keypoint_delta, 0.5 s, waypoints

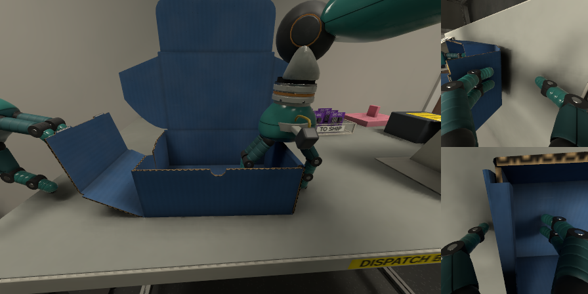R 105 196 268, -3 100 0, -100 -3 -3, 87, tips 0 -53 146, 12 52 146, -12 52 146. L -260 152 236, 68 73 1, -73 68 -2, 69, tips 0 44 143, 12 -42 145, -12 -42 144. Base. Head 0 25. Camera 1063, 0 42 91, 100 0 0

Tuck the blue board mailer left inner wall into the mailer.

R497509500512498498503504497t500501500i500502501m500502501 L547513502549473501522439500t500499500i500499500m500501500 B501500500 E500500
